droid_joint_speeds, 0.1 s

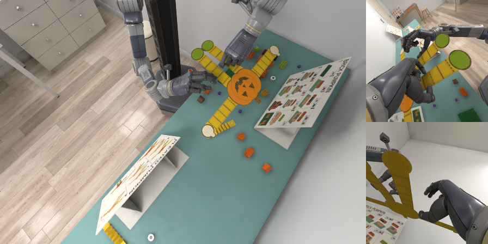R joints 24 35 -18 81 117 -49 -73, 615 -114 356, 57 81 -17, 19 8 98, 48, tips 15 15 124, 24 78 125, 6 78 125, -10 40 66, -22 39 60. L joints 12 88 -48 60 86 -94 -20, 554 6 342, -12 -3 -99, -36 93 2, 24, tips 17 -20 107, 17 -73 108, 6 -45 63, -10 -43 56, -22 -42 51. Torso joints 556. Base. Camera 910 -362 920, -35 14 -93, 47 88 -4

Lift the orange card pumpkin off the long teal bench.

[-0.14, 0.11, -0.09, -0.14, -0.14, 0.16, 0.10, 0.51, -0.001, 0.026, 0.000, 0.000, -0.021, 0.000, 0.002, -0.016, 0.003, 0.000, 0.000, 0.000, 0.000, 0.000, 0.000, 0.00, 0.00, 0.00, 0.00, 0.00, 0.00, 0.00, 0.91, 0.000, 0.000, 0.000, 0.000, 0.000, 0.000, 0.000, 0.000, 0.000, 0.000, 0.000, 0.000, 0.000, 0.000, 0.000, 0.000, 0.000, 0.000, 0.00]
